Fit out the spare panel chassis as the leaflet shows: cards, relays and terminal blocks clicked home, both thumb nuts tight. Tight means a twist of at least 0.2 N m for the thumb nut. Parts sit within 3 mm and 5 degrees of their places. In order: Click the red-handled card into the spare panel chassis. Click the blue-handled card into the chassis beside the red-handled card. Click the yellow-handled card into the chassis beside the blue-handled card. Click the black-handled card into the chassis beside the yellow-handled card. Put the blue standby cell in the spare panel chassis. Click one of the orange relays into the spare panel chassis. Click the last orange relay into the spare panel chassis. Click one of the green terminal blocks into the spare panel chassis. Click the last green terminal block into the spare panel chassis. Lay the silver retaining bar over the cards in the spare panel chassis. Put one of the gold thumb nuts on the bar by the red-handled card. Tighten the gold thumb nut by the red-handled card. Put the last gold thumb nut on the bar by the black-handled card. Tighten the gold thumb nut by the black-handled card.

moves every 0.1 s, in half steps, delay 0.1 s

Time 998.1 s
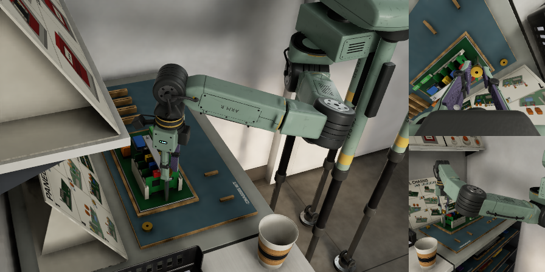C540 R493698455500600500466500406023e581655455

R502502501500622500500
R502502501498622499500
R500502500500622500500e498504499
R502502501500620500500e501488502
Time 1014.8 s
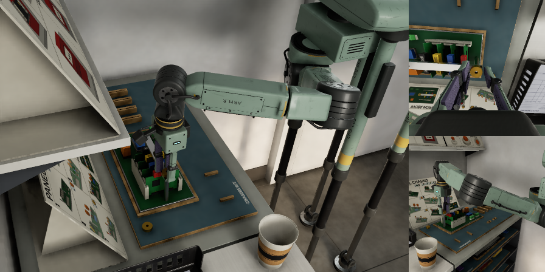C540 R493698455500600500564500423031e583645458

R501502498500374500500e499506498
R500500500500376500500
R499502502500376500500e499508496
R500500500500378500500e499504498
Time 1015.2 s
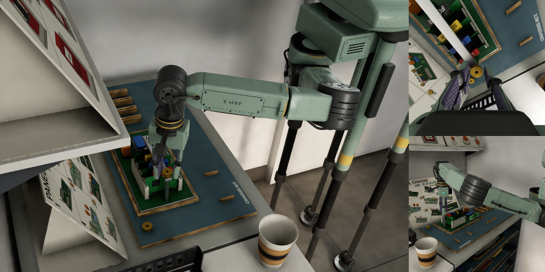C540 R493698455500600500600500502031e583645458

R500500500500376500500e499506498
R502500501501378498500e498502499
R499500502500378500500
R499500502500384500469
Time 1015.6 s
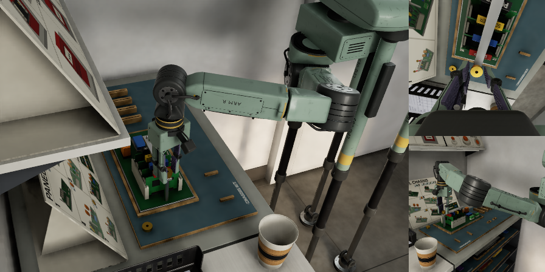C540 R493699455500600500569500572031e583646458

R500498500500428500500
R500500500500474500500
hold
R500502500500500500500
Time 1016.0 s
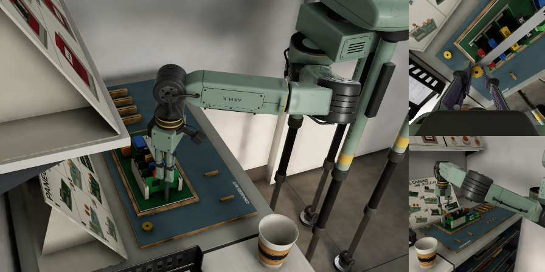C540 R493698455500600500532500595023e583642459

hold
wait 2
R500502500500550500500
R500502500500600500500e502536486
R500502500500622500500
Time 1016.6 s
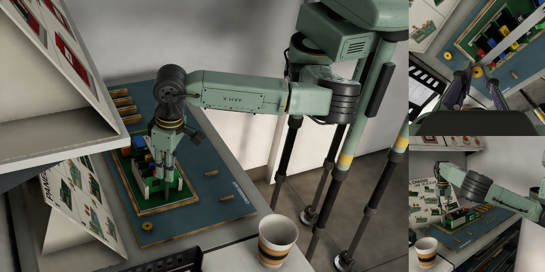C540 R493698455500600500543500590023e583643459

R500502500500622500500
R500502500500624500500
R500502500500626500500
R500502500500626500500
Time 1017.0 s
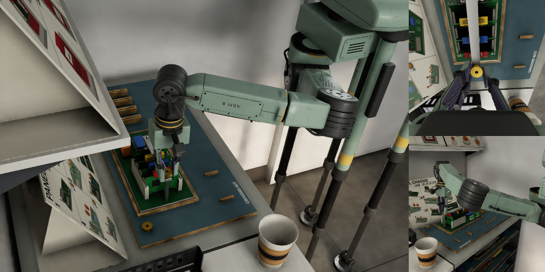C540 R493698455500600500597500524023e582650456

R500502500500622500500
R500502500501626498500
R500502500501626498500e501508498
R500502500500624500500
